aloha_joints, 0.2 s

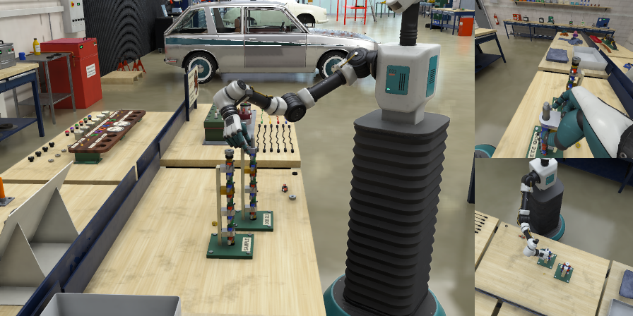R joints 44 37 70 74 -96 -14, 546 -362 1041, -22 48 -85, 91 41 0, 34, tips 15 13 124, 15 80 126, 7 44 68, -10 41 60, -22 40 55. Torso joints 411. Base. Camera 1918 645 1587, -75 -58 -32, -61 79 -1
[0.763, 0.642, 1.214, 1.291, -1.670, -0.242, 0.35, 0.015, 0.013, 0.124, 0.015, 0.080, 0.126, 0.007, 0.044, 0.068, -0.010, 0.041, 0.060, -0.022, 0.040, 0.055, 0.411, 0.000, 0.000, 0.000]

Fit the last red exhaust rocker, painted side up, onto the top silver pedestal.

[0.780, 0.642, 1.193, 1.286, -1.677, -0.252, 0.33, 0.015, 0.015, 0.124, 0.015, 0.079, 0.126, 0.006, 0.044, 0.073, -0.010, 0.040, 0.065, -0.021, 0.039, 0.059, 0.411, 0.000, 0.000, 0.000]
